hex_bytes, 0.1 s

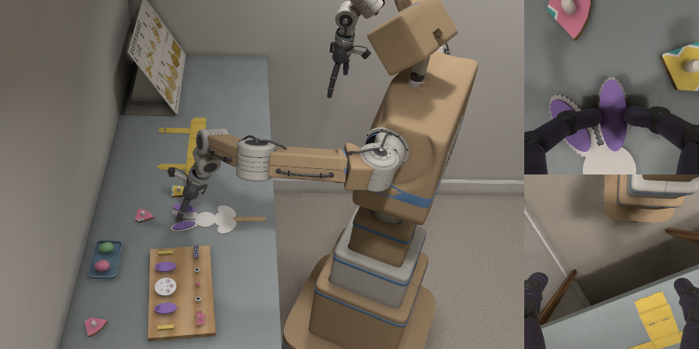R 289 1062 1601, 0 100 0, -43 0 -90, 126, tips 0 -74 146, 0 74 147. L -188 1302 1246, -33 94 7, 22 0 98, 21, tips 0 20 131, 0 -17 130. Base. Camera 1327, 3 68 73, 100 -4 0

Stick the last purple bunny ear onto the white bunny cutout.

8008008008008008000008008008008008008007DA7F685A7EC7FD835F3E800800800800800800800800800
